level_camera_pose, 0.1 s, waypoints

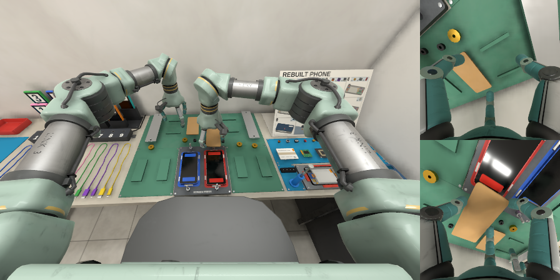R -1 444 405, 1 100 1, -100 1 -3, 75, tips 0 -52 146, 38 22 146, -36 20 146. L -161 445 540, 0 100 0, -100 0 -4, 101, tips 0 59 147, 51 -29 147, -51 -29 147. Base. Head 0 48. Camera 517, 0 75 67, 100 0 0
R500611351501600501400501497075t500500500i500500500m500500500 L460611385500600500400500496101t500500500i500500500m500500500 B500500500 E500500

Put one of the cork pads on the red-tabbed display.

R501612328501600500400501496060t500507500i496493499m502497499 L460612386499600499400499496102 E502499
